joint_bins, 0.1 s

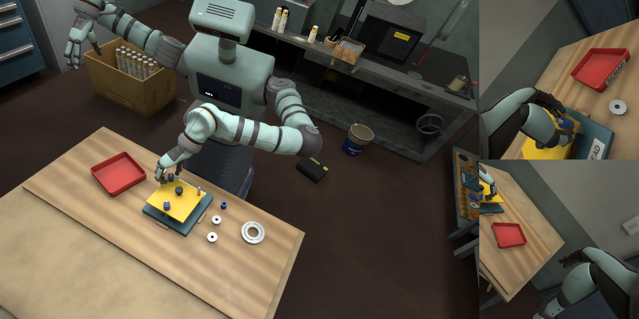R joints 130 107 -64 119 -115 115 -173, 438 -316 264, 0 0 -100, 100 0 0, 81, tips 13 -10 103, 18 89 104, 3 90 105. L joints 108 55 -67 103 100 -84 71, 589 44 98, 0 0 -100, -87 48 0, 30, tips 13 -18 105, 20 -61 105, 5 -60 105. Torso joints 114. Base. Camera 1004 312 740, -66 -13 -74, -36 92 16

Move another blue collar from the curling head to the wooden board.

128 128 128 128 128 128 128 255 128 128 128 128 128 128 128 128 128 128 128 128 128 128 128 128 88 128 126 128 128 130 128 128 130 128 128 128 128 128
